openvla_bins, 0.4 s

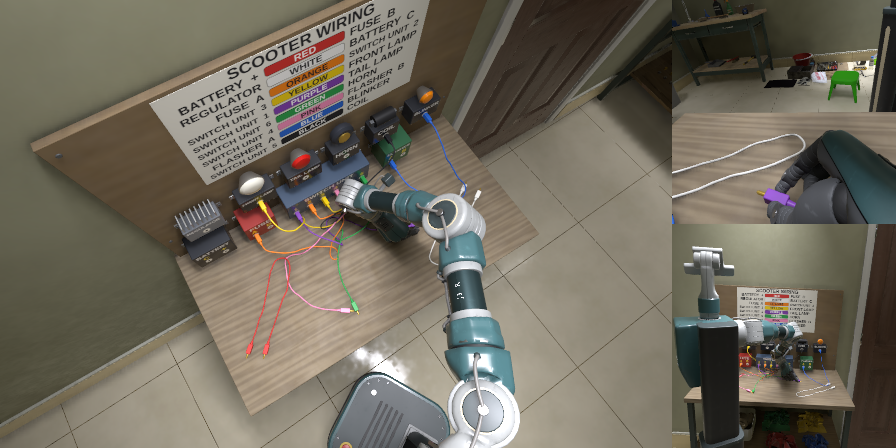R 221 -1 1152, 64 -5 76, 43 85 -31, 0, tips 15 37 124, 16 60 125, 7 45 62, -10 42 56, -22 42 51. Base. Camera 1127, 0 -34 -94

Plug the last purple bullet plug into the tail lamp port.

131 156 77 128 115 93 0 129 133 126 129 124 127 128 128 128 128 128 128 128 128 128 128 128 128
